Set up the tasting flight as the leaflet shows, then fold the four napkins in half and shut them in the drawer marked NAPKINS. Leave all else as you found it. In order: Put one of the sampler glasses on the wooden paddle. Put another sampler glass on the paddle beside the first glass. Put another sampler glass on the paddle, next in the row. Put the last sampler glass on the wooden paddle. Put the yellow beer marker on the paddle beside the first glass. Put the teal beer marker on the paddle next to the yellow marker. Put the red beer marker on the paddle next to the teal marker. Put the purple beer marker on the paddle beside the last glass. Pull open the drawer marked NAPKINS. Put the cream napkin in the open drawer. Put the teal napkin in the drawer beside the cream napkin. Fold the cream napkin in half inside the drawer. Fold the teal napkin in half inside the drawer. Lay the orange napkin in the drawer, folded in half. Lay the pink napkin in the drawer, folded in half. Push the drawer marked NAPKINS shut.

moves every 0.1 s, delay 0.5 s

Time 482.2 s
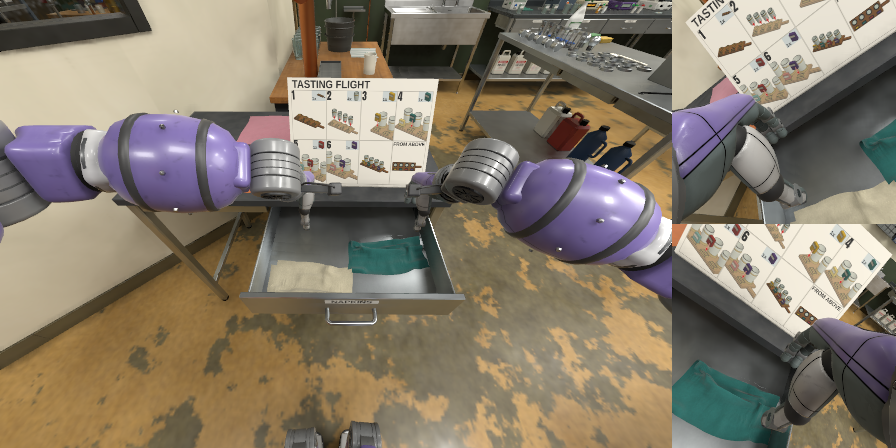C549 R549599345499600502500498600068t515505625i521588625m504588625r488589622e609559275 L487598345500600501500501400069t515495624i521411625m504411626r488411621e414535298 E500550

B504535499
B504536500
B505537500
B505538500
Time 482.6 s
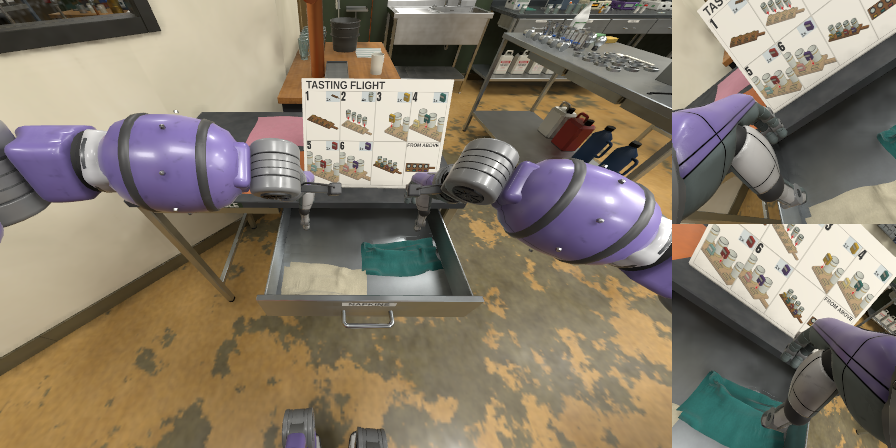C549 R549599345499600502500498600068t515505625i521588625m504588625r488589622e609559275 L487599345500600501500501400069t515495624i521411625m504411626r488411621e414535298 E500550

B505539499
B505541499
B505541500
B505541500
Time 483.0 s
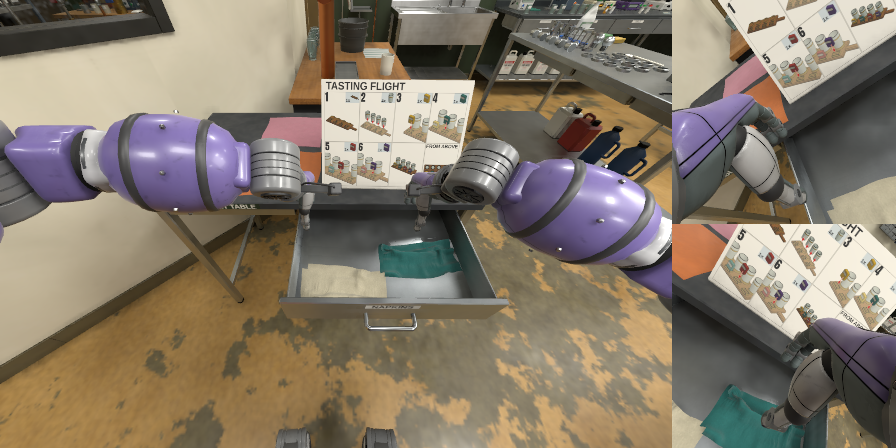C549 R549599345500600502500498600068t515505625i521588625m504588625r488589622e611559275 L487599345500600501500501400069t515495624i521411625m504411626r488411621e415535297 E500550

B506542500
B506542499
B505542499
B505541499
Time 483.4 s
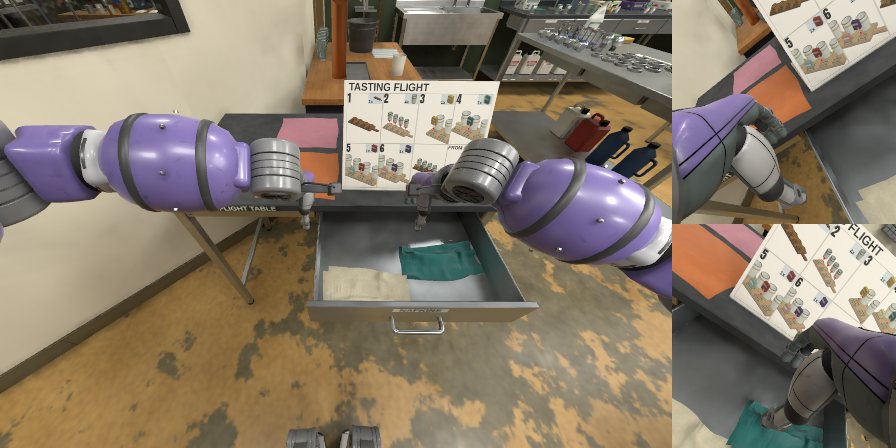C549 R549599345500600502500498600068t515505625i521588625m504588625r488589622e609559275 L487599345500600501500501400069t515495624i521411625m504411626r488411621e413535298 E500550

B505540500
B505540500
B505539500
B505538500
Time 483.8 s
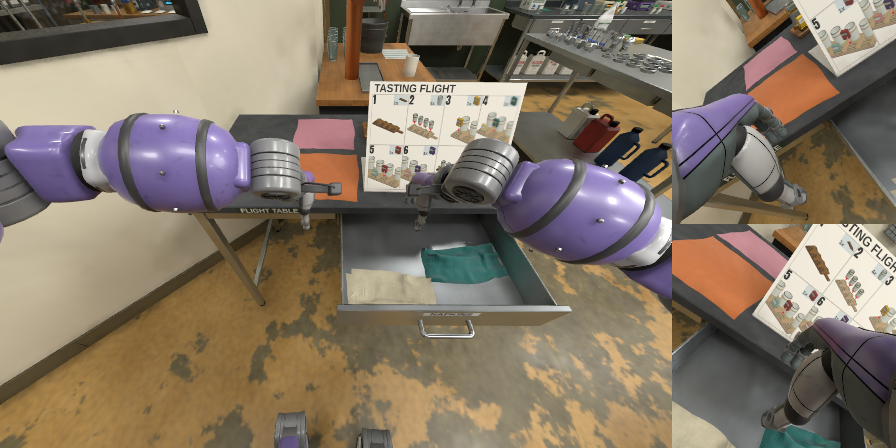C549 R549599345500600502500498600068t515505625i521588625m504588625r488589622e608559275 L487599345500600501500501400069t515495624i521411625m504411626r488411621e413535298 E500550

B505537500
B505536499
B504534499
B504532500
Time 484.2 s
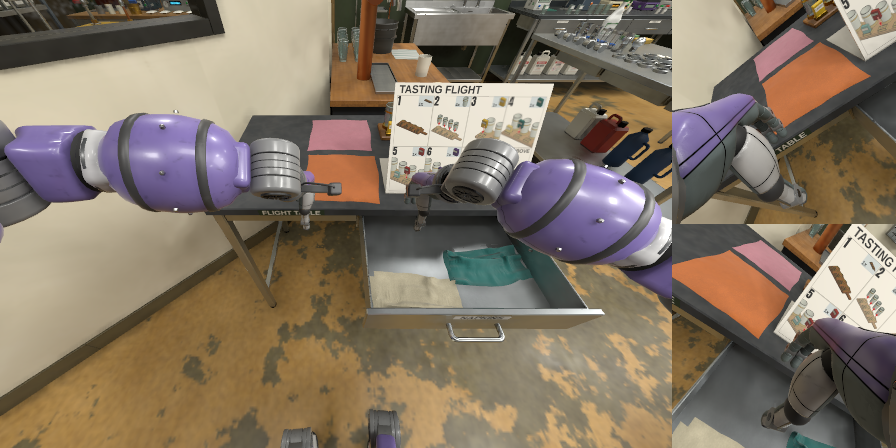C549 R549599345500600502500498600068t515505625i521588625m504588625r488589622e609559275 L487599345500600501500501400069t515495624i521411625m504411626r488411621e413535298 E500550

B504531500
B504529500
B503526500
B503524500
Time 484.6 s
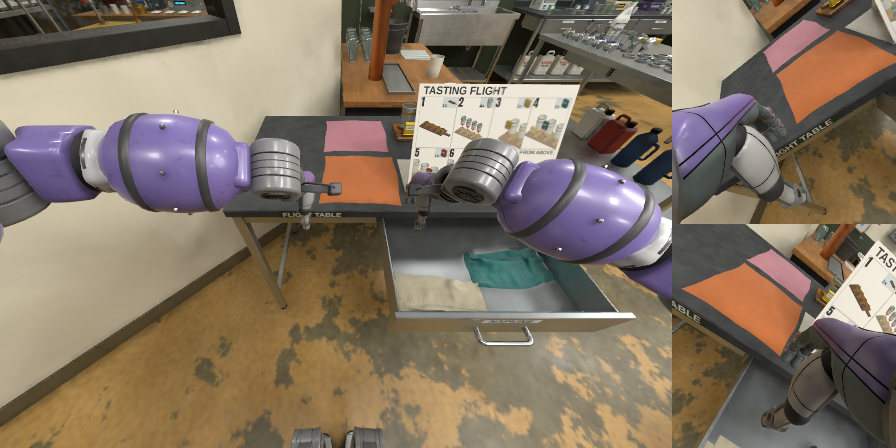C549 R549599345500600502500498600068t515505625i521588625m504588625r488589622e611559275 L487599345500600501500501400069t515495624i521411625m504411626r488411621e415535298 E500550

B503523499
B503520499
B502517500
B502514500
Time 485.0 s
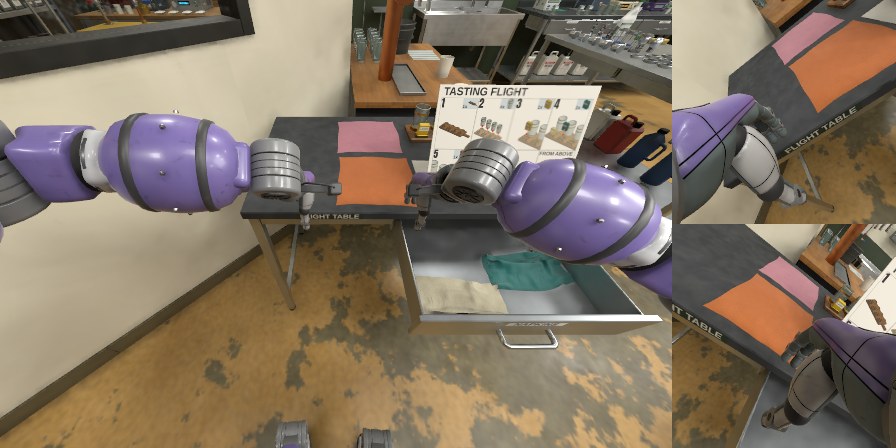C549 R549599345500600502500498600068t515505625i521588625m504588625r488589622e611559275 L487599345500600501500501400069t515495624i521411625m504411626r488411621e416535297 E500550

B501512500
B501509500
B501506500
B501504500
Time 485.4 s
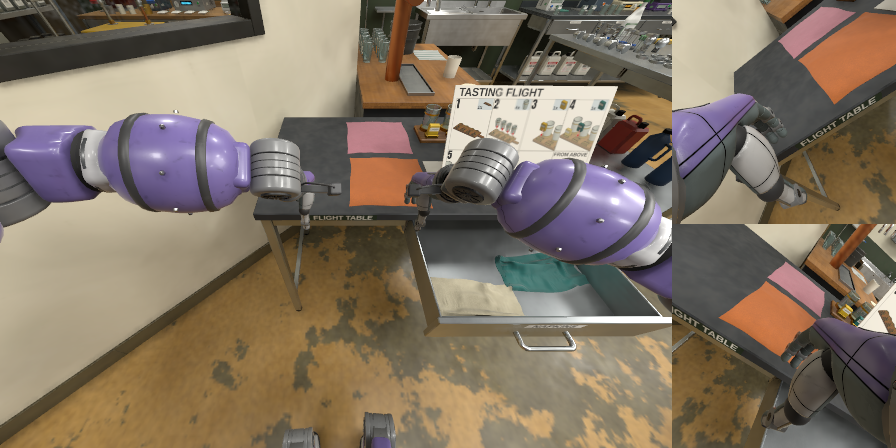C549 R549599345500600502500498600068t515505625i521588625m504588625r488589622e610559275 L487599345501600501500501400069t515495624i521411625m504411626r488411621e415535298 E500550

B503502500
B510503500
B523507500
B536512501
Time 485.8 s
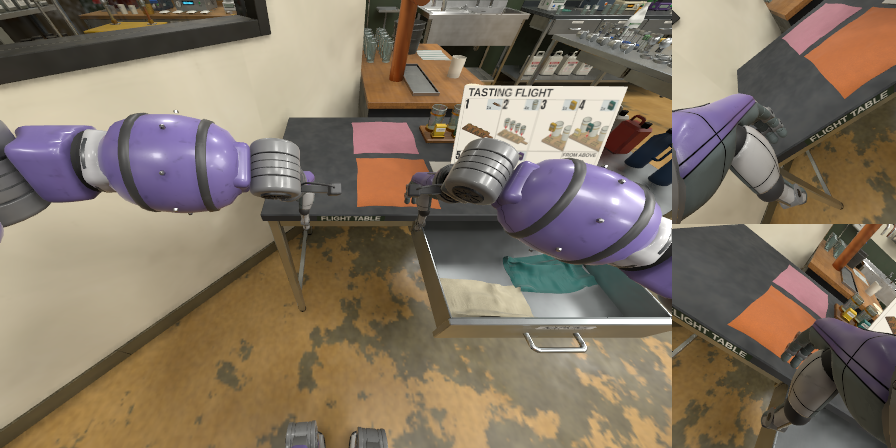C549 R549599345500600502500498600068t515505625i521588625m504588625r488589622e611559275 L487599345500600501500501400069t515495624i521411625m504411626r488411621e416535298 E500550

B547516501
L498502503500500500500 B555518501
B561520501
B563521501
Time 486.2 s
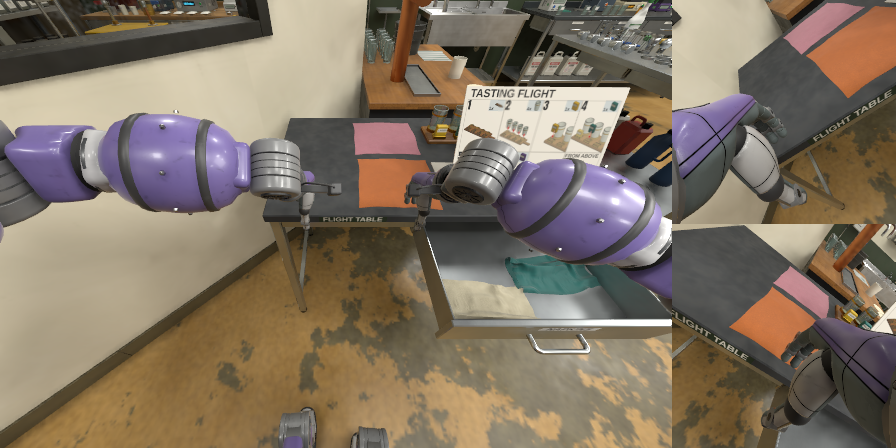C549 R549598345499600502500498600068t515505625i521588625m504588625r488589622e610559278 L487598345500600502500502400069t515495624i521411625m504411626r488411621e415535300 E500550

B561520501
B558519501
B550516501
B540513501
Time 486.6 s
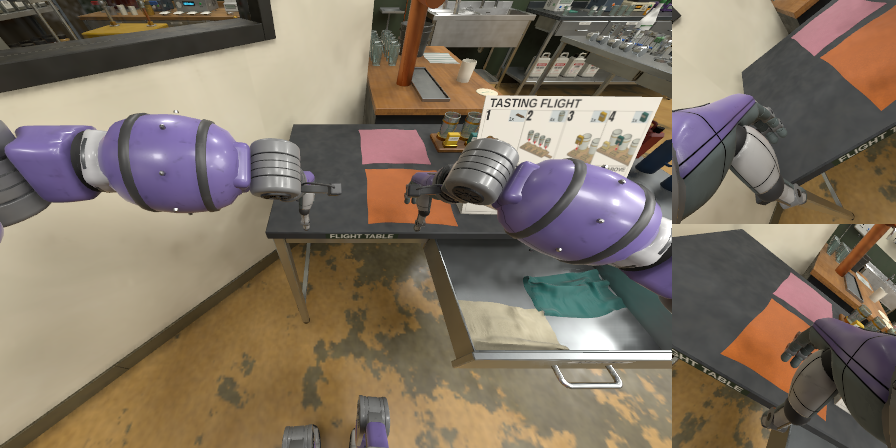C549 R549598345500600502500498600068t515505625i521588625m504588625r488589622e610559279 L487598345500600502500502400069t515495624i521411625m504411626r488411621e414535301 E500550

B529509501
B517505500
hold
hold
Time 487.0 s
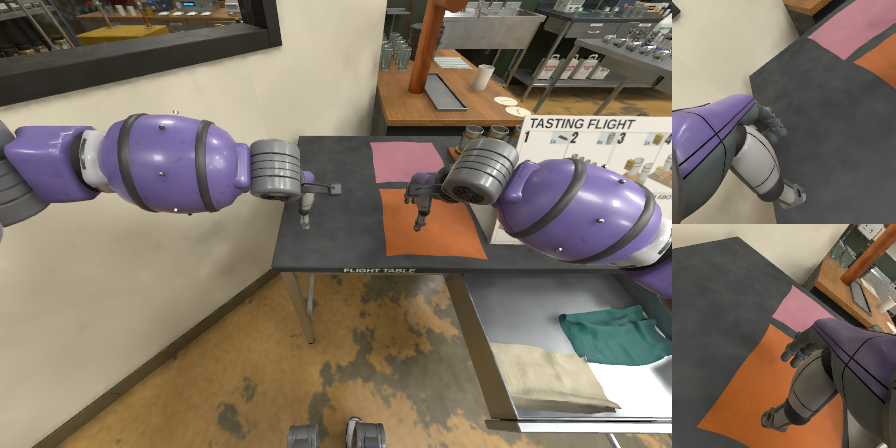C549 R549599345500600501500499600068t515505625i521588625m504588625r488589622e610559277 L487599345500600502500502400069t515495624i521411625m504411626r488411621e415535299 E500550

hold
hold
hold
hold
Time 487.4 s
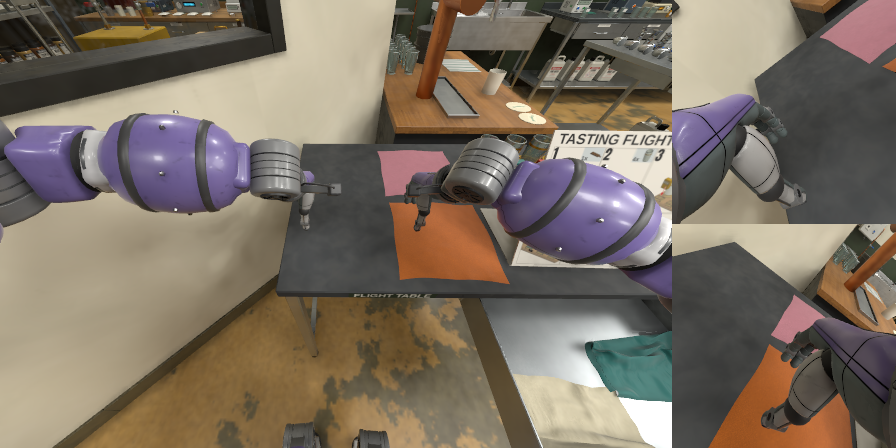C549 R549599344500600501500499600068t515505625i521588625m504588625r488589622e611559274 L487599345500600501500501400069t515495624i521411625m504411626r488411621e416535297 E500550

hold
hold
R501506500 L500501500
R502514501500501500500 L500502500
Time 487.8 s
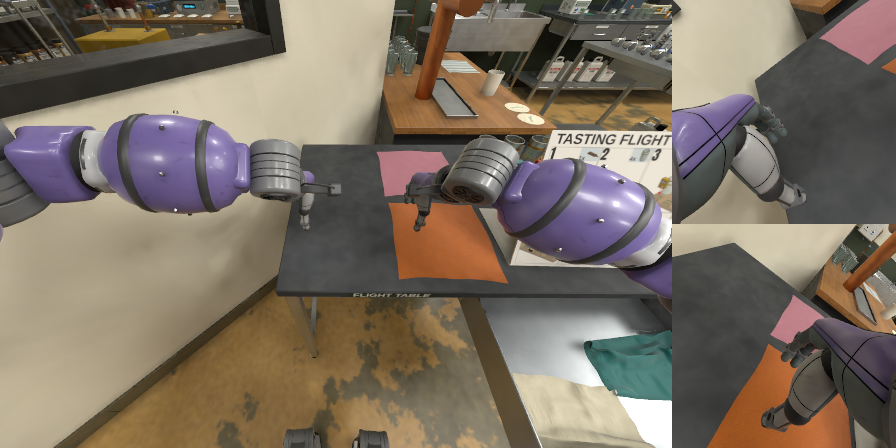C549 R549599345500600502500498600068t515505625i521588625m504588625r488589622e611559275 L487599345500600502500502400069t515495624i521411625m504411626r488411621e415535298 E500550

R503523501 L500503500
R503528501500502500500 L500504500
R504529500 L500505500
R504528500500502500500 L501505500
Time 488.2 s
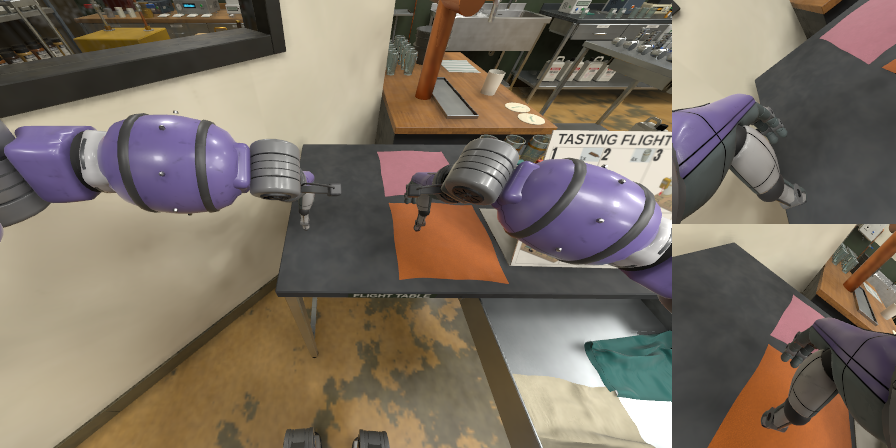C549 R549599345500600502500498600068t515505625i521588625m504588625r488589622e611559275 L487598345500600502500502400069t515495624i521411625m504411626r488411621e415535298 E500550

R503522500 L501504500
R501517500 L501504500
R500511501 L500504500
R500509500 L500504500
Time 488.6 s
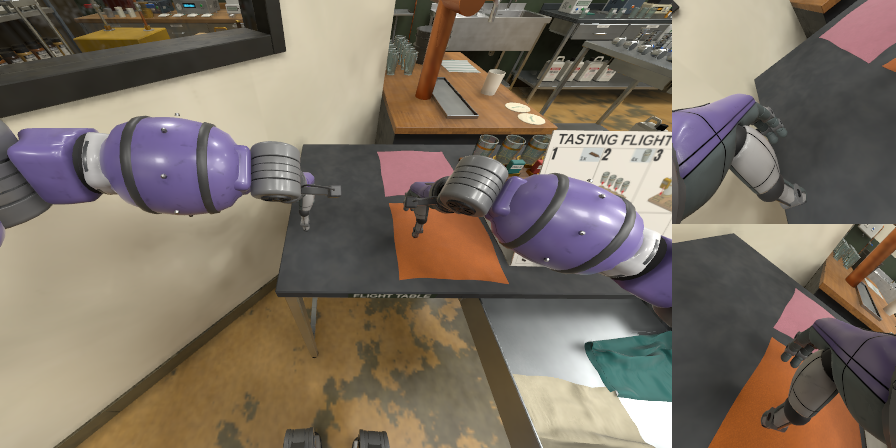C549 R550608345500600501502499600068t515505625i521588625m504588625r488589622e610564273 L487600345500600502500502400069t515495624i521411625m504411626r488411621e415536298 E500550

R500506500 L500504500
R500505500 L500504500
R500503500 L500505500
R500502500 L500505500
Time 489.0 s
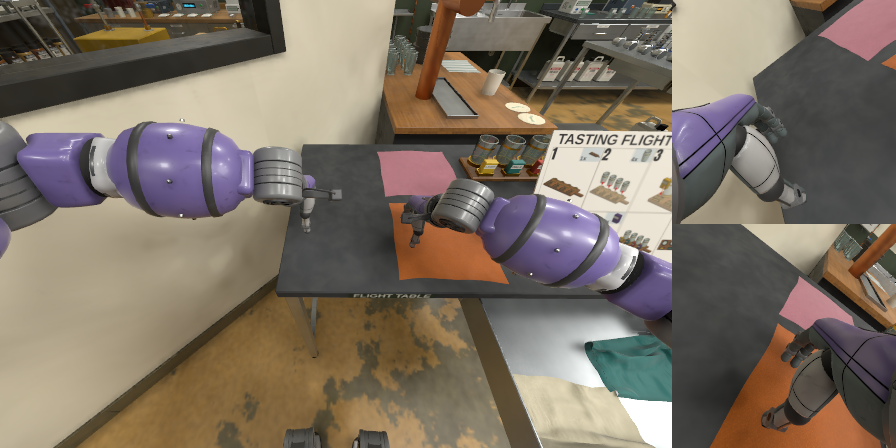C549 R551617345500600501504499600068t515505625i521588625m504588625r488589622e609567271 L487602345500600502500502400069t515495624i521411625m504411626r488411621e416537298 E500550

R497502500 L501505500
R493502499 L501504500
R489502499 L500504500
R485502499501499500500t503500500e493503507 L500504501
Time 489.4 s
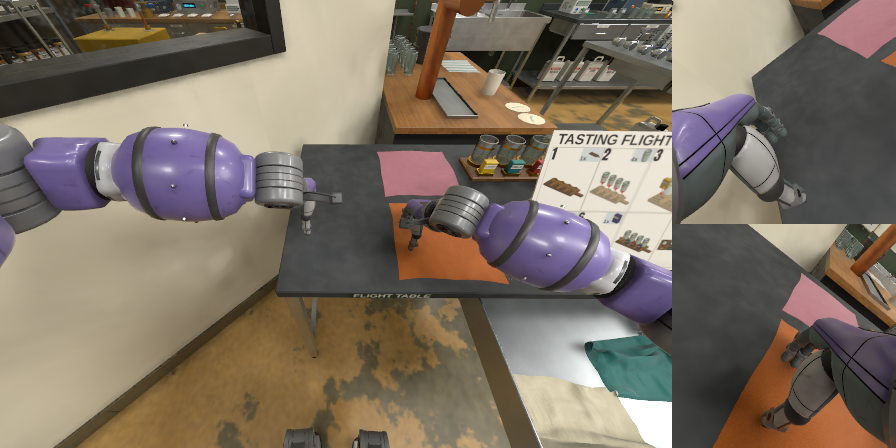C549 R551619345500600501504499600069t515505624i521588625m504588625r488589622e609567271 L487603345500600502500502400069t515495624i521411625m504411626r488411621e416538298 E500550

R483501500t504500500 L500504501
R482501500500499500500t506500500 L500504500
R483502500t506500500 L500504500
R483501499t506500501 L500504500
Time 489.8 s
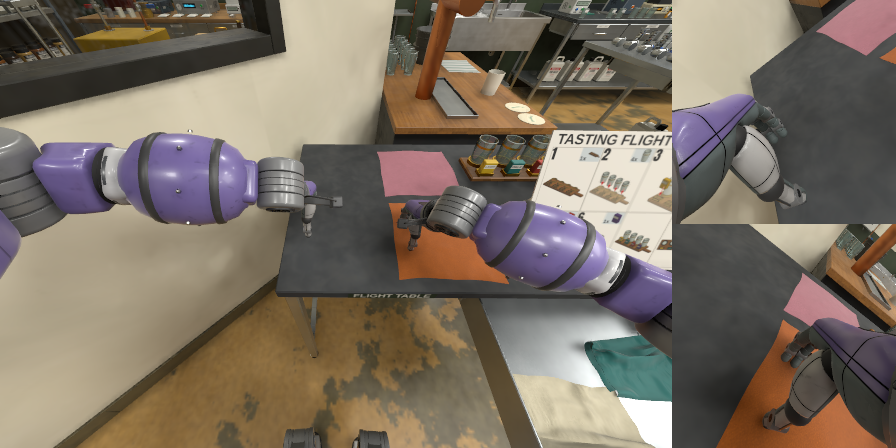C549 R550619345500600501504499600069t512505624i521588625m504588625r488589622e608568272 L487605345500600502500502400069t515495624i521411625m504411626r488411621e416539298 E500550

R483501499501499500500t506500501 L501504500
R483501500 L501504500
R483502500t506501500 L500505500
R483502499 L500505500
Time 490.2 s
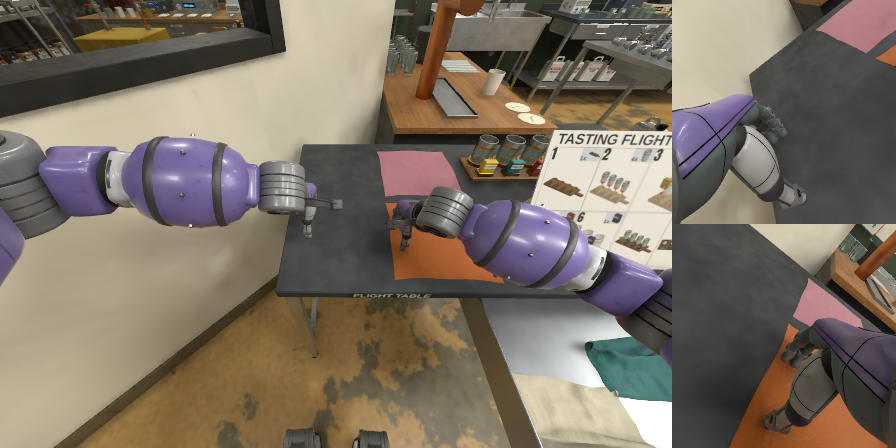C549 R544619345500600501502499600069t513504624i521588625m504589625r488589622e604570276 L487607345500600502500502400069t515495624i521411625m504411626r488411621e417540298 E500550

R482502499500499501500t506502500 L500504500
R484502500 L500504500
R487502500 L500504500
R490502500t506502501
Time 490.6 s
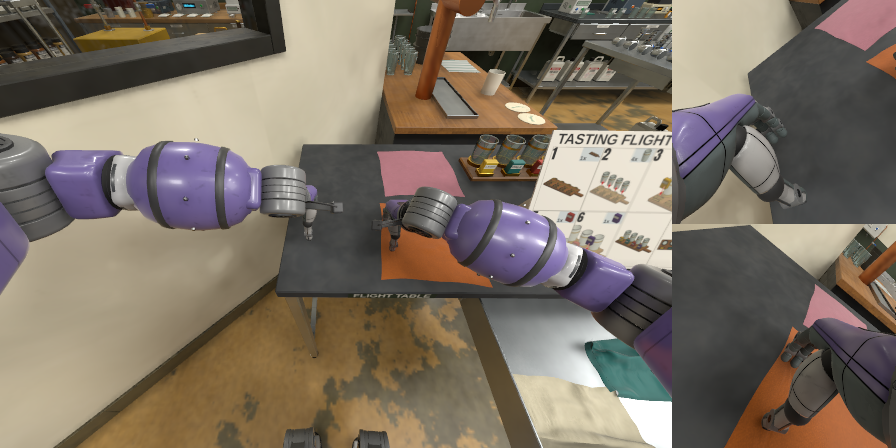C549 R538619345501600502501498600070t514504624i521588625m504589625r488589622e601571278 L488608345500600502500502400069t515495624i521411625m504411626r488411621e417541298 E500550

R493502500
hold
R498502499
hold
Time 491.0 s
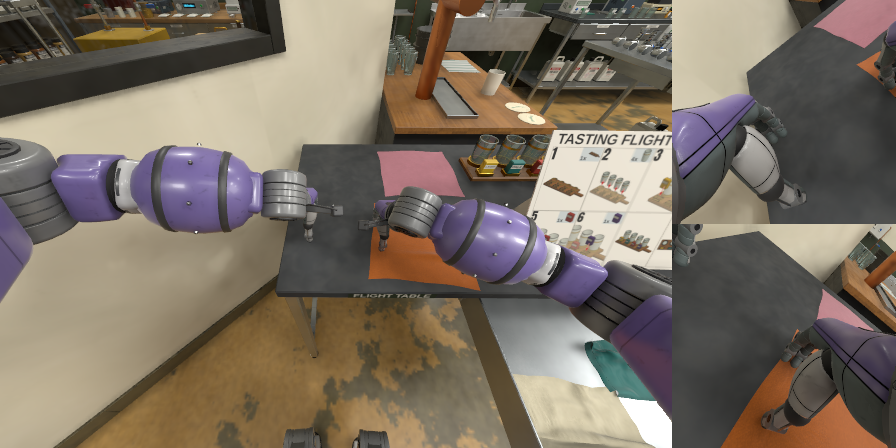C549 R531619345500600501500499600069t515504624i521588625m504589625r488589622e596574280 L488610345500600502500502400069t515495624i521411625m504411626r488411621e417542298 E500550

Rt506502500
R499499500 L502499501
R500496500 L504497501e504495503
R502491500t503501500e503493502 L508495500
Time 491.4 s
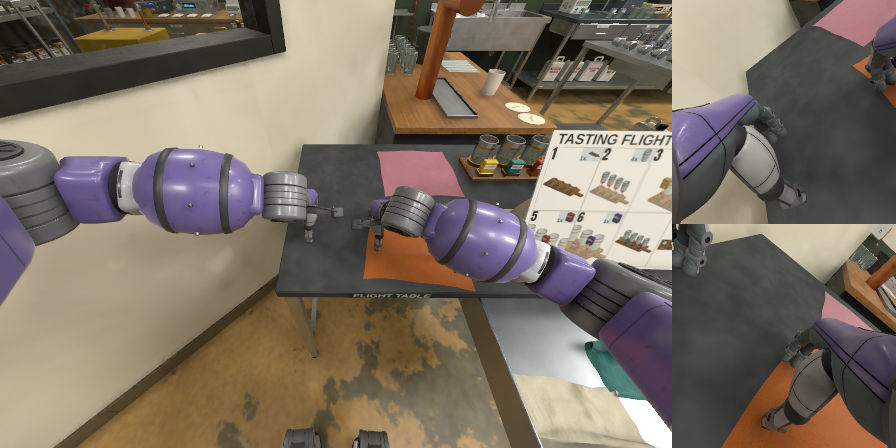C549 R529619345500600501500499600069t515505625i521588625m504589625r488589622e595574281 L488611345500600502500502400069t515495624i521411625m504411626r488411621e417542298 E500550

R504488500t496499500 L512494499
R506486500t495499500 L520494500500501500500
R509487499 L526496500500503500500
R518489498500501500500 L530498499500503500500
R528491497500502499500 L533498499500503500500
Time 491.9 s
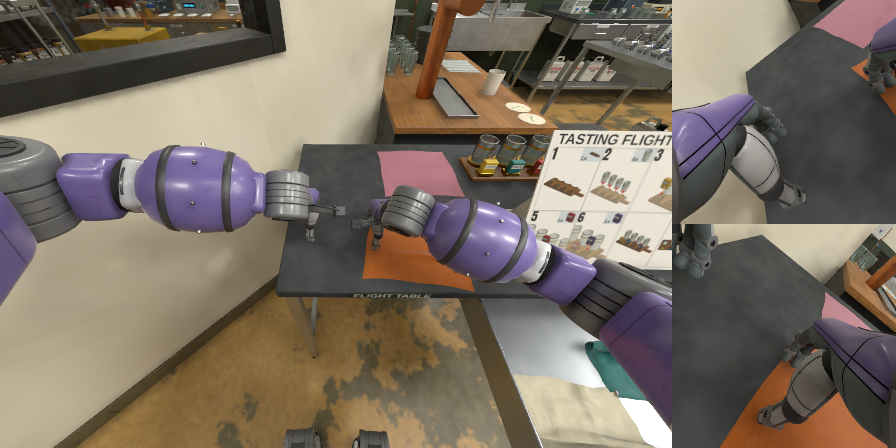C549 R529618345500600501500499600068t520506625i521588625m504589625r488589622e596573281 L489610345500600502500502400069t515495624i521411625m504411626r488411621e419541299 E500550

R534492495499503499500 L534499499500502501500e531500511
R538493495499504500500 L534500499501502502500e532499510
R539494495499505500500 L534500499501502502500e532500509
R540494495499505500500 L534499499501503501500e531502507
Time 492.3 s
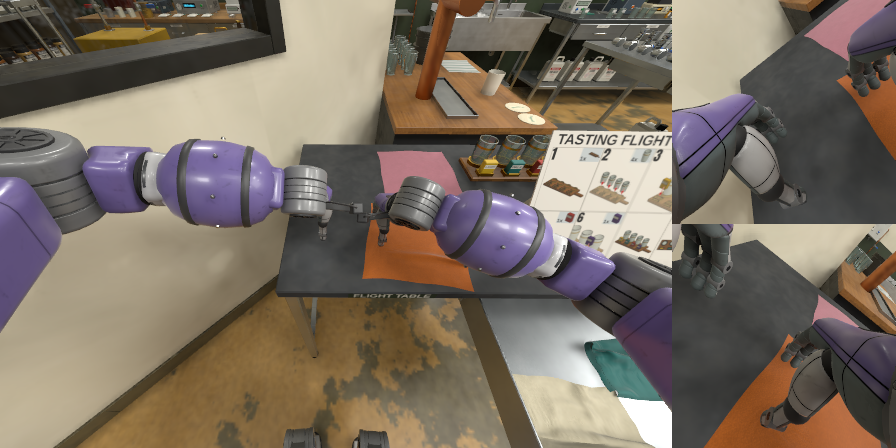C549 R534613345500600502501498600068t516505625i521588625m504589625r488589622e600570280 L499608345501600502497502400069t515495624i521411625m504411626r488411621e426542302 E500550

R540494494499504500500 L534499500502503501500e531502505
R541493494499504500500 L534498500502503501500e532501504
R541495494499504500500 L533498499501503500500e530501503
R539496495499504499500 L532498499500503500500
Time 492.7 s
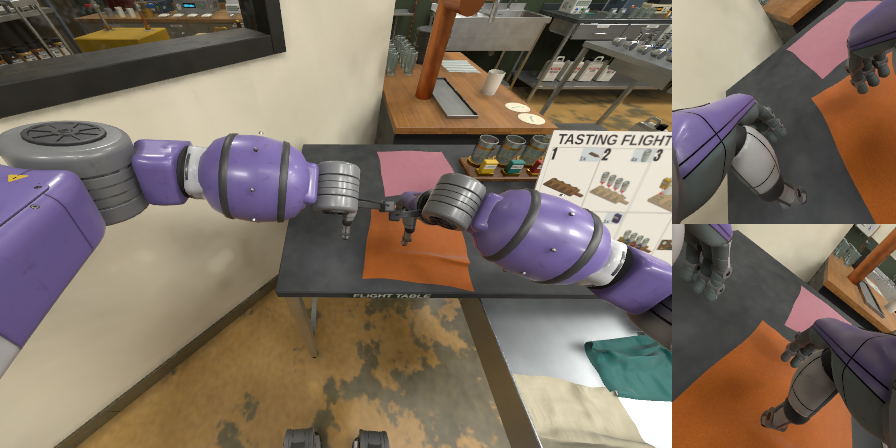C549 R547610343500600502504498600068t516505625i521588625m504589625r488589622e607566274 L512607345501600501493501400069t515495624i521411625m504411626r488411621e435542305 E500550

R533495496500503499500 L527498500
R524497497500502500500 L519499500500501500500
R513499498 L510500500
hold
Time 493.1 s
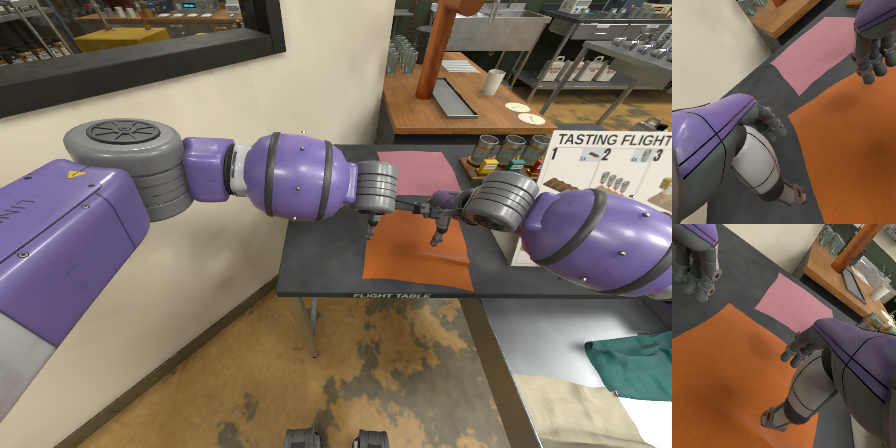C549 R566607340500600502510498599068t516505625i521588625m504589625r488589622e619557262 L527607345500600502488502401069t515495624i521411625m504411626r488411621e451542308 E500550

hold
hold
R500507498500501500500 L500507500500501500500
R500515497500502500500 L500515500500502500500
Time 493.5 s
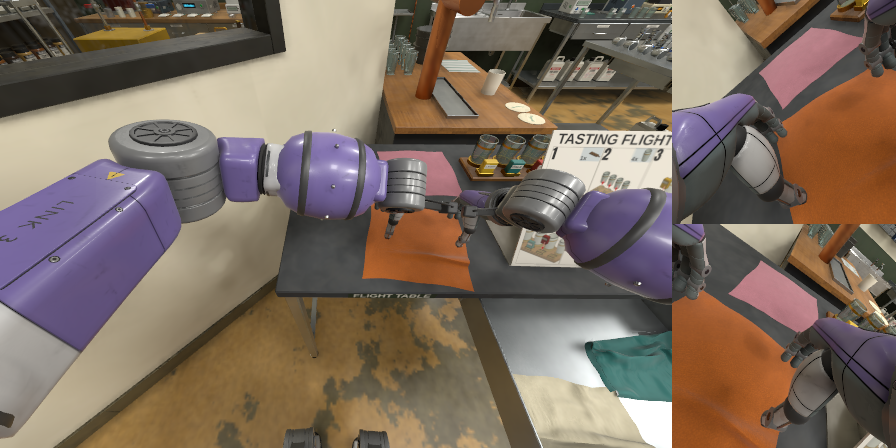C549 R576606339500600502514498599068t516505625i521588625m504589625r488589622e623552256 L536606344500600501486501401069t515495624i521411625m504411626r488411621e459543308 E500550

R499521496500502500500 L500521500500502500500
R499522497500502500500 L501521501e502509498
R500519498 L500519500500501500500
R500514499 L500514500
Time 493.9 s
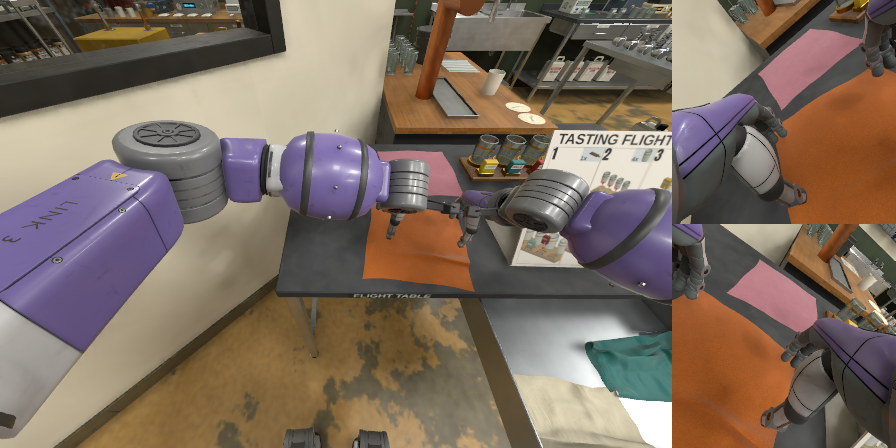C549 R576606339500600502514498599068t516505625i521588625m504589625r488589622e623552256 L536606344500600502486502401069t515495624i521411625m504411626r488411621e459543308 E500550

R500510499 L500510500
R499509500 L501508500
R500506500 L500506500
R500505500 L500505500
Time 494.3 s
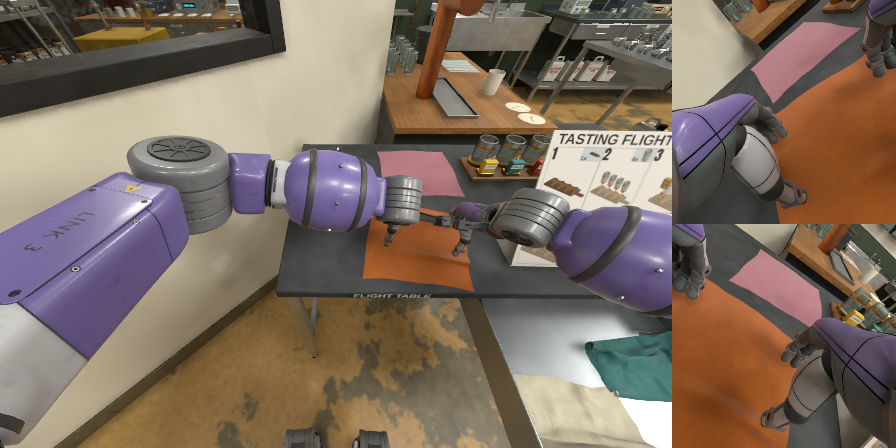C549 R576614337500600502517498599068t516505625i521588625m504589625r488589622e623555256 L536614345500600501484501401069t515495624i521411625m504411626r488411621e459547307 E500550

L500503500
R500503500 L500502500
hold
Rt499500500
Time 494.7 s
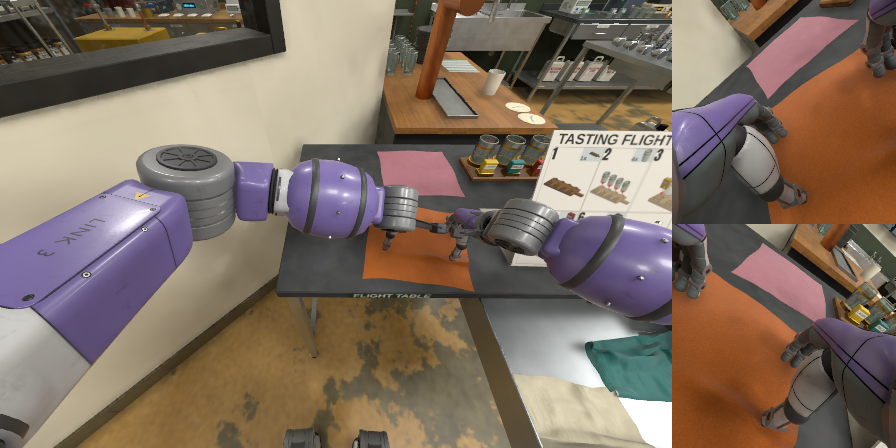C549 R576619337500600502517498599068t516505625i521588625m504589625r488589622e622557256 L536619345500600501483501401069t515495624i521411625m504411626r488411621e460550307 E500550

hold
Lm500499499
Rt500502500i500497500m500497500r500497500 Lt500496500i500504500m500503499r500503500
Rt500504500i500495500m500495500r500495500 Lt500494500i500506500m500505500r500505500
Ri500495500 Li500506500r500505500
Rt500504500i500495500m500495500r500495500 Li500506500m500505500r500505500
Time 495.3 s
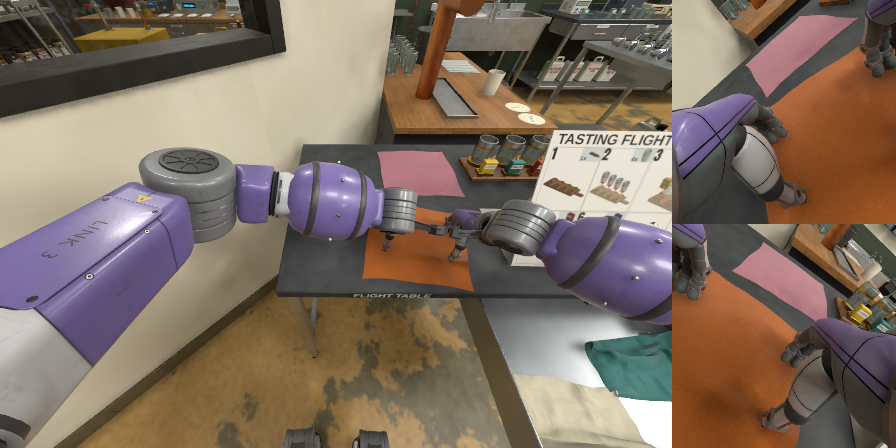C549 R576619338500600502517498599069t515505625i521588625m504589625r488589622e622558256 L536619345500600501483501401069t515495624i521411625m504411626r488411621e460550307 E500550

Rt500505500i500495500m500495500r500495500 Lt500494500i500506500m500505500r500505500
Ri500495500m500495500r500495500 Lr500505500
Rt500505500i500495500m500495500r500495500 Li500505500m500505500r500505500
Rt500505500i500495500m500495500r500495500 Lt500494500i500505500m500505500r500505500
Rt500506500i500495500m500495500r500495500 Lm500505500r500505500
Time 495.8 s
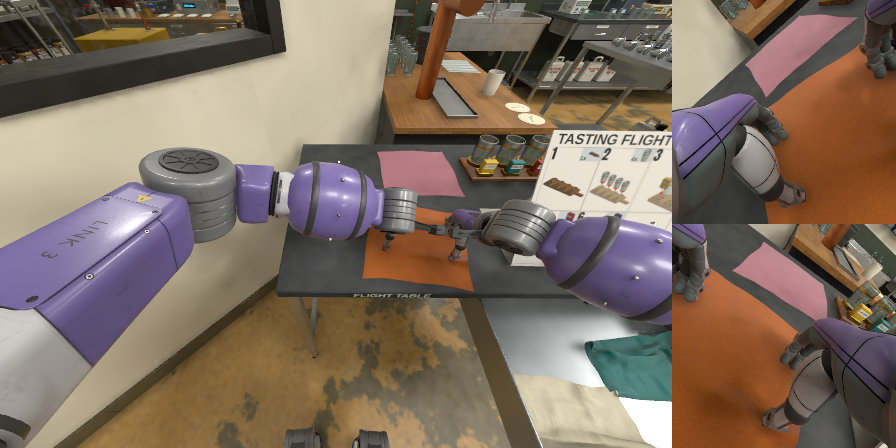C549 R576619337500600502517499599063t515506624i521583625m504583625r488584622e622558256 L536619345500600501483501401061t515493624i521418625m504416625r488416621e460550307 E500550

Ri500495500m500495500r500495500 Lt500494500i500504500m500505500r500505500
Rt500501500i500495500m500495500r500495500 Lt500494500i500504500m500505500r500505500
Ri500495500m500495500r500495500 Lt501494500i500504500m500505500r500505500
Ri500495500m500495500r500495500 Lt501494500i500504500m500505500r500505500
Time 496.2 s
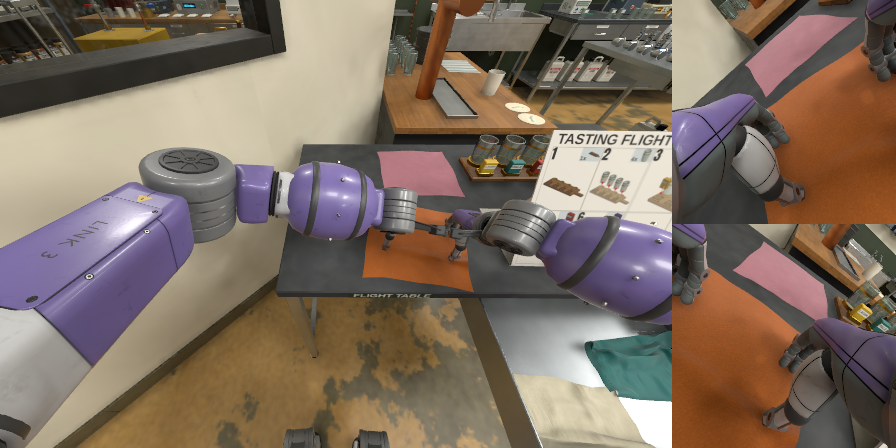C549 R576619337500600501517499599056t515506624i521577625m504577625r488577622e622558256 L536619345500600501483501401053t515491624i521424625m504422625r488422621e460550307 E500550

Ri500495500m500495500r500495500 Lt501493500i500504500m500505500r500505500
Ri500495500m500495500r500495500 Li500504500m500505500r500505500
Ri500495500m500495500r500495500 Lt500493500i500504500m500505500r500505500
Ri500494500m500495500r500495500 Lt500493500i500504500m500505500r500505500
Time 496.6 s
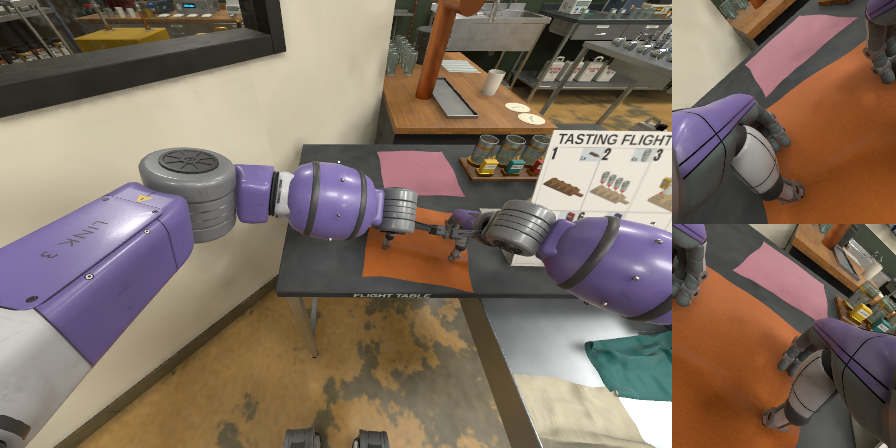C549 R576619337500600502517499599051t515506624i521571625m504572625r488572622e622558256 L536619345500600501483501401046t514490624i521429625m504428625r488428621e460550307 E500550

Ri500494500m500495500r500495500 Lt500492500i500504500m500505500r500505500
Ri500493499m500494499r500495500 Lt500497500i500504500m500505500r500505500
Ri500492499m500495500r500495500 Li500504500m500505500r500505500
Ri500497499m500495500r500495500 Li500504500m500505500r500505500
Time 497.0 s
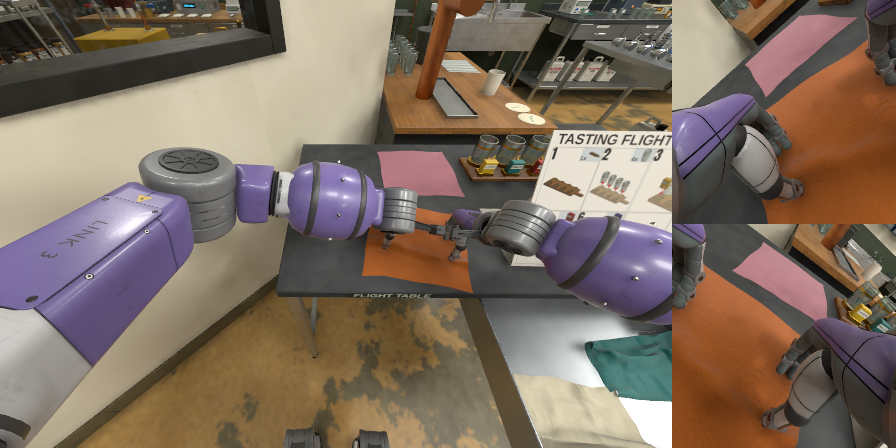C549 R576619338500600502517498599046t515505624i521565626m504566625r488565622e622558256 L536619345500600501483501401038t515488624i521434625m504434625r488435621e460550307 E500550

Rm500495500r500495500 Li500504500m500505500r500505500
Rm500495500r500495500 Li500505500m500505500r500505500
Rm500495500r500495500 Li500505500m500505500r500505500
Rm500495500r500495500 Li500505500m500505500r500505500
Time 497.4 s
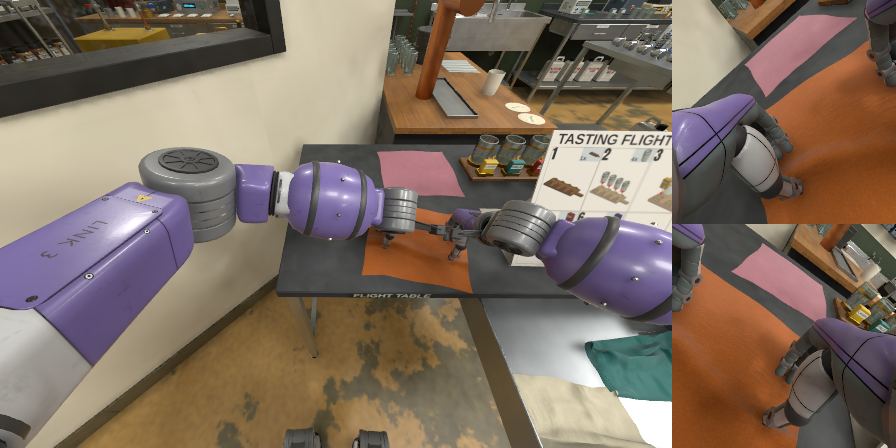C549 R576619338500600503517497599040t515506624i521562626m504560625r488560622e622558256 L536619344500600501483501401032t514487625i521439625m504440625r488440621e460550307 E500550

Rm500494500r500494500 Li500505500m500505500r500505500
Rm500494499 Li500505500m500506500r500505500
Rt500512500i500498500m500498499r500500499 Li500505499
Rt501517499i500495498m501498498 Lt500491499i500502499m500501499
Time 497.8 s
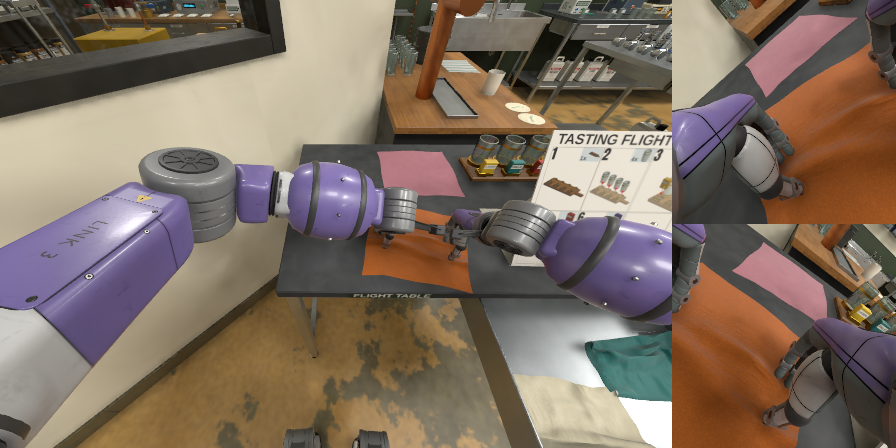C549 R576619338500600502517498599035t515507624i521560625m504554625r488554622e622558256 L536619345500600501483501401027t515487625i521444625m504446625r488446622e460550307 E500550

Rt501520498i500493498m501498498r500501500 L500503499500500500500t501486499i499504499m500503498
Ri500493498m500497499r500499500 Lt501483498i499505498m500503498
Rt501513499m500497500r500498500
Rt500507500i499496500m500497500 Lt502487498i500505498m500503499
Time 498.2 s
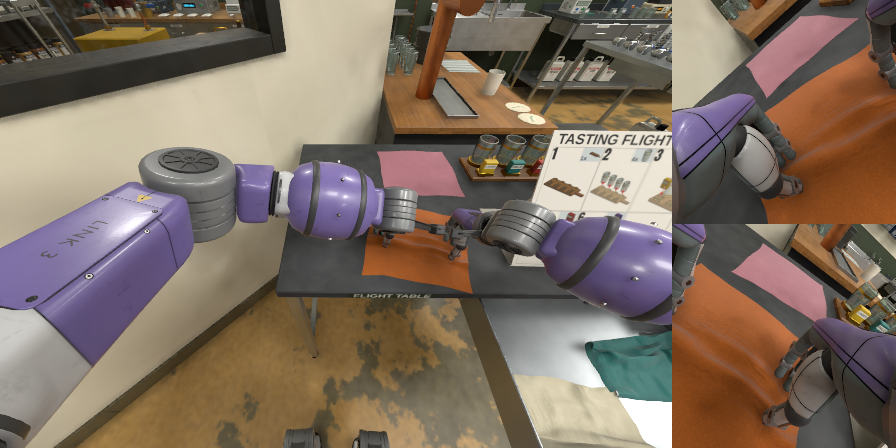C549 R576619338500600502517498599032t515508624i521560625m503549625r488547622e622558256 L536619345500600502483502401019t515485625i521450625m504451626r488453622e460550306 E500550

Rt500507500i499497500m500497500
Rt500507499i500496500 Lt501492499i500503499
Rt500508499i500495500 L500501501
Rt500507499 Lt501492498
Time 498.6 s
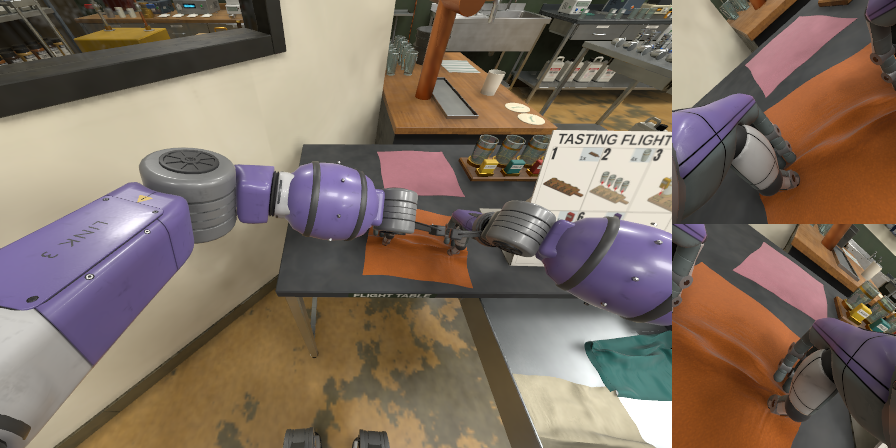C549 R576619337500600502517498599011t515524623i521553623m504547624r488548621e622558256 L536619345500600501483501401004t515474624i520455624m504454624r488453622e460550307 E500550

Rt500508499i500496500 Lt501491498
R501502500i500497499
Rt501507499i500497499
hold
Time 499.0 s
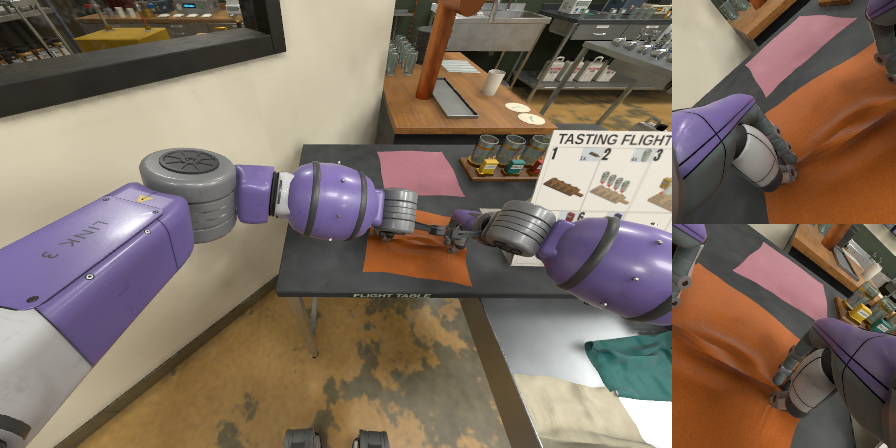C549 R576619337500600502517498599004t515528623i521549624m504544624r488547621e622558256 L536619345500600501483501401000t515470624i521456623m504455624r488453622e460550307 E500550

Ri499497499
Rt500507498
Rm501499499 Li499503499r500499500
Rt500497501i501510503m500512503r498512503 Lt500502501i501489504m499488504r498489503
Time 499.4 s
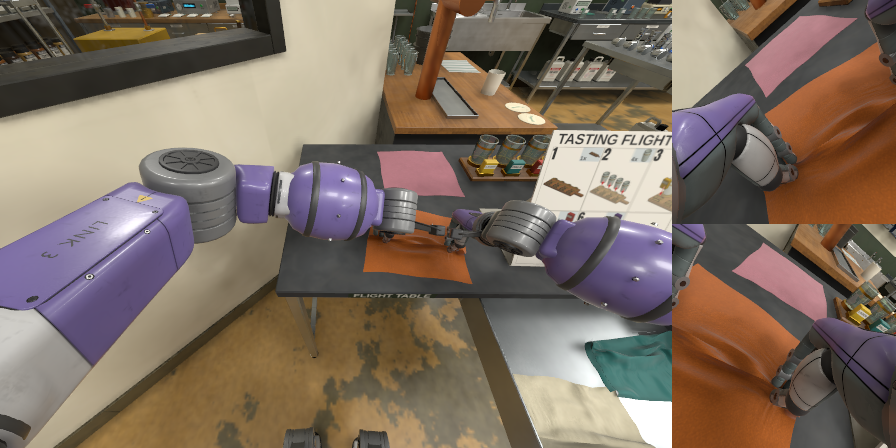C549 R576619338500600502517498599000t515530624i521546624m504545625r488547621e622558256 L536619345500600501483501401000t515470624i521456624m504455624r488453622e460550307 E500550

Rt499478502i502535505m499536504r498535504 Lt500521502i501464505m499463505r498470504
Rt500468502i501551502m500546502r498546501 Lt500533501i501448502m500454502r497452500
Rt500465500i500545499m500547499r500534499 Lt500535499i499457499m501453498r501463498
Rt500470496i499536494m501536495r502516498 Lt500521498i498465495m501464495r502479497
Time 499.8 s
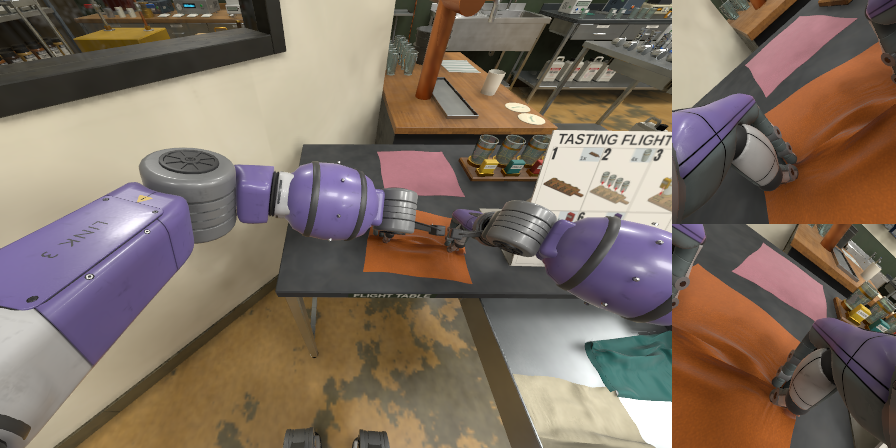C549 R576619338500600502517498599000t516531624i520545624m504545625r488547621e622558256 L536619345500600501483501401000t515470624i521456624m504455624r488453622e460550307 E500550

Rt500478495i499523493r502510497 L500503502i499487497m501477495r502490498
Rt500489497i500512496m500501499r501505498 Lt500507498i500497499m500496499
Rt500506502i501502500m500492502r500501498 Lm500504502
Rt500516504i501497501m500490502 Li501503501m499507503
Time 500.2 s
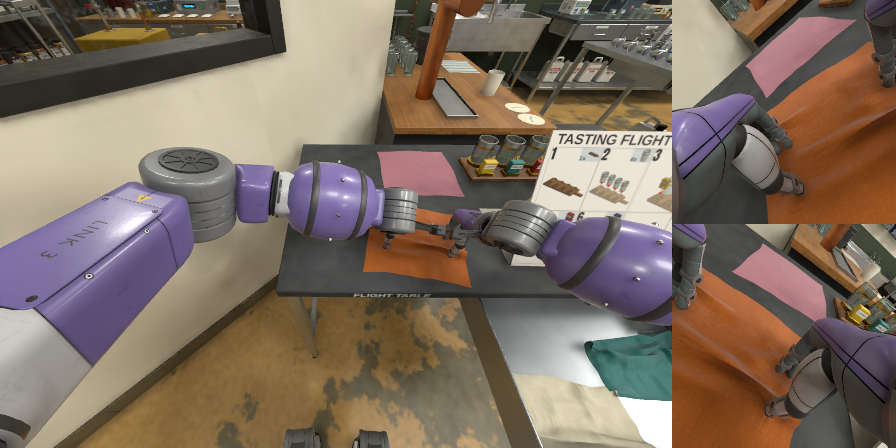C549 R576619338500600503517497599065t515506626i521585629m504587628r485590624e622558256 L536619345500600502483502401069t515497626i522410627m504415627r485410624e460550307 E500550

Rt500517503i500496501
R501501501 Lt501501500
Rm500498500r500499500 Lt501499501m500502500
Rt501507501m500498500r500498500 L500501501t500497501
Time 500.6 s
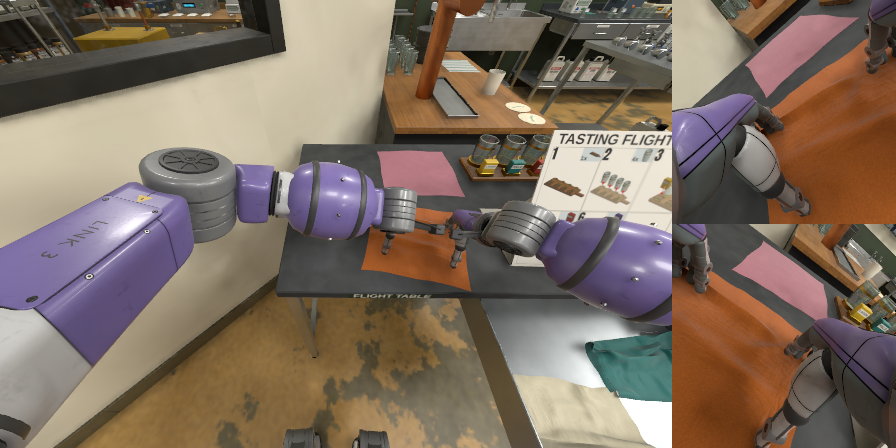C549 R576620337500600502517498599096t515487622i520602625m504603624r487598622e622558256 L536619345500600501483501401094t515506624i521399625m505395623r487401622e460550307 E500550

Rt501505500 Lm500502500
R501501502t501503500i500501500 L500501502t500497501m500502500
Rt500502500i500502500r500499500 Lt500497501
R500501502500500500500r500498500 Lt500496501
